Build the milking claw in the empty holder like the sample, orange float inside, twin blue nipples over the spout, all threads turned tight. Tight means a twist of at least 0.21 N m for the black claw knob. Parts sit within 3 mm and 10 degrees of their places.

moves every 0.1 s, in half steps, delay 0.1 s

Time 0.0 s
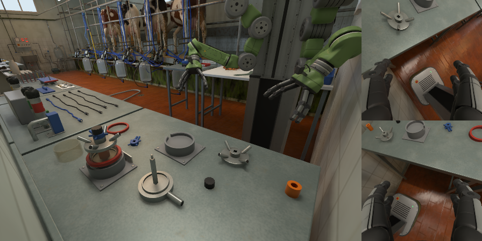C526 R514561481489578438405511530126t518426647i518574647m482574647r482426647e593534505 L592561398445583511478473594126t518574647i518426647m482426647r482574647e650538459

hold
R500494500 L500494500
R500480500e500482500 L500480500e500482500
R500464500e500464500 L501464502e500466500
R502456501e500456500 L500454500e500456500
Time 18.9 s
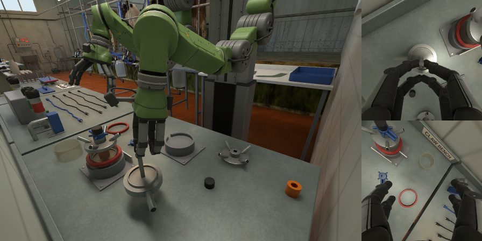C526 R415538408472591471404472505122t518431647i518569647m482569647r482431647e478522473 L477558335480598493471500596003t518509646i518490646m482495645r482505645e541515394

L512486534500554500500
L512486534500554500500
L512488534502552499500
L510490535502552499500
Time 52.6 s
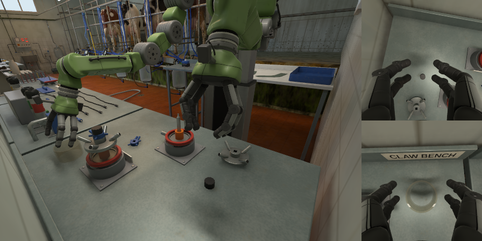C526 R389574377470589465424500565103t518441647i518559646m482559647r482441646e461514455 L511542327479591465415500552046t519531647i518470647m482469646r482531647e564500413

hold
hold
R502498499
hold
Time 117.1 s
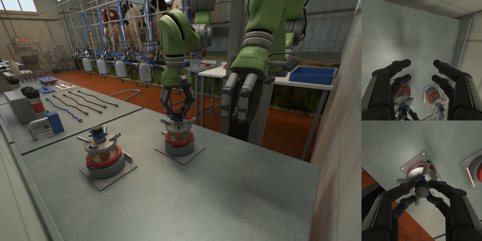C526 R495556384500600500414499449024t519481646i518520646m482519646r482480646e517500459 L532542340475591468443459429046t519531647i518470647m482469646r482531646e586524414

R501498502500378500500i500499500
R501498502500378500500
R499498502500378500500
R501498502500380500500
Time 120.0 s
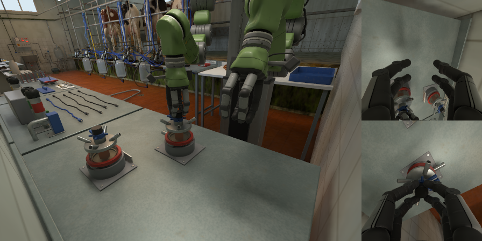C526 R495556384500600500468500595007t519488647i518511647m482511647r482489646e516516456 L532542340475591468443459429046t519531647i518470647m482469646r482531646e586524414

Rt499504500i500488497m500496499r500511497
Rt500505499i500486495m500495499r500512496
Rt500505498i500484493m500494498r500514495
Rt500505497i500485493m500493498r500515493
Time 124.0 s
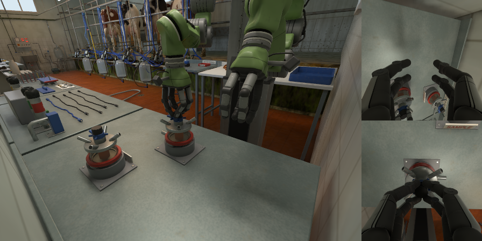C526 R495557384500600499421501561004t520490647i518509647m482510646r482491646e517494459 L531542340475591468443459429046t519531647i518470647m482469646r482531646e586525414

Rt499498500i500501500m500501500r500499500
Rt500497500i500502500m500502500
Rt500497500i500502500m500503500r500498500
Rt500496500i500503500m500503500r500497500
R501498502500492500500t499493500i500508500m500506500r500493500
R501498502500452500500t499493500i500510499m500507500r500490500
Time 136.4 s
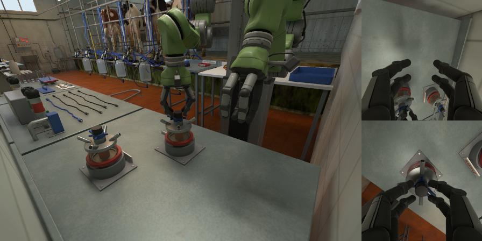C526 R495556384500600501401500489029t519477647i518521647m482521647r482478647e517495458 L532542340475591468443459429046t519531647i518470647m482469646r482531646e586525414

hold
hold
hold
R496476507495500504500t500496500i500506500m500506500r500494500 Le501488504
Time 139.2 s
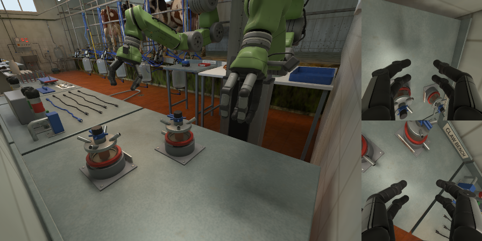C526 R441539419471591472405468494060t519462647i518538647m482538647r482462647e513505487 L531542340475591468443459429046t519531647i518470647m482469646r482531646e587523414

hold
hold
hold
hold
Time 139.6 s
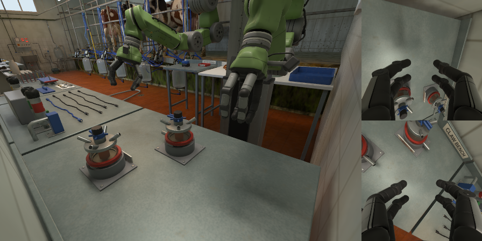C526 R441539419471591472405468494060t519462647i518538647m482538647r482462647e513505487 L531542340475591468443459429046t519531647i518470647m482469646r482531646e587523414

done
